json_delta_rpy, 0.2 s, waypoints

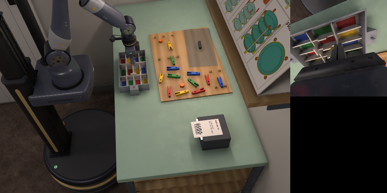R 392 57 891, 0 1 -100, 0 100 1, 2. Base. Camera 458 -1029 1922, -1 63 -77, 99 -8 -8

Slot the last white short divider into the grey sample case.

{"arm": {"position": {"x": -0.5, "y": -0.3, "z": -8.1}, "rotation": {"roll": -0.2, "pitch": 0.6, "yaw": 0.0}, "grip": 0.00}, "base": {"forward": -0.4, "left": -0.1, "turn_left": 0.0}}
